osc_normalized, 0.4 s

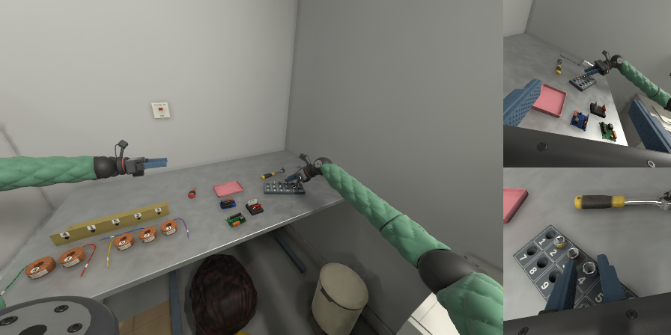R 973 253 61, 14 78 -61, 98 -18 0, 27. L 544 678 243, 79 -61 -7, -58 -78 24, 110. Camera 142 51 528, 80 42 -43, 47 -88 0

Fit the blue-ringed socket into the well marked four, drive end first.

[-0.047, -0.250, 0.326, -0.004, 0.001, -0.003, -0.70, -0.002, -0.002, 0.002, 0.000, 0.000, 0.000, -1.00]
